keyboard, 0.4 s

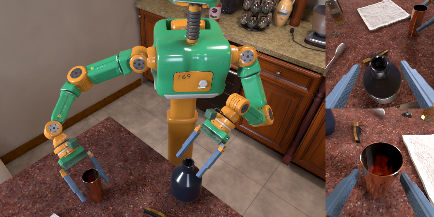R -221 720 438, 58 61 -54, -68 0 -73, 80. L 79 624 462, -63 61 -48, -61 0 79, 80. Camera 1695, 0 66 75, 100 0 0

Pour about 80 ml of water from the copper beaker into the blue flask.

R> a28 r59 w29 i1 L> d30 r46 w24
